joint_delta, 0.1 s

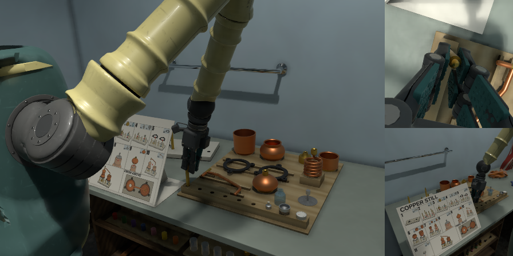R joints 137 23 21 129 -51 -21 -43, 555 -121 876, -2 25 -97, 100 6 -1, 10. Torso joints 619. Camera -267 -781 1397, 74 58 -34, 60 -80 -6

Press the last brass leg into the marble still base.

R508524523481519451476490
